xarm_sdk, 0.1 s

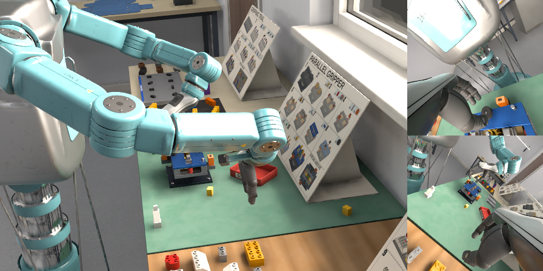R 524 -319 133, 0 0 -100, 2 100 0, 18, tips 15 24 124, 15 70 126, 6 43 74. L 386 32 115, -5 -3 -100, 90 42 -5, 32, tips 15 -23 125, 24 -70 125, 7 -71 125. Base. Camera 305 -1354 773, 11 90 -42, 99 -15 -6
right.set_servo_cartesian([523.6, -319.5, 133.3, -180.0, -0.2, 179.0])
right.set_gripper_position(162)
right.move_thumb(14.9, 23.5, 123.9)
right.move_index(15.1, 70.1, 125.6)
right.move_middle(6.1, 43.4, 74.3)
left.set_servo_cartesian([385.9, 32.5, 114.9, -176.9, 0.2, 115.1])
left.set_gripper_position(284)
left.move_thumb(15.0, -23.2, 124.5)
left.move_index(24.1, -70.0, 125.1)
left.move_middle(6.7, -70.7, 125.1)
base.move(0.0, 0.0, 0.0)

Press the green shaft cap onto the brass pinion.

right.set_servo_cartesian([523.5, -319.2, 133.0, -180.0, -0.2, 179.0])
right.set_gripper_position(160)
right.move_thumb(15.1, 23.3, 124.0)
right.move_index(15.0, 69.9, 125.6)
right.move_middle(5.7, 43.5, 73.8)
left.set_servo_cartesian([385.3, 33.8, 116.6, -176.8, 0.1, 115.3])
left.set_gripper_position(286)
left.move_thumb(15.1, -23.3, 124.4)
left.move_index(24.1, -69.9, 125.1)
left.move_middle(6.7, -70.6, 125.1)
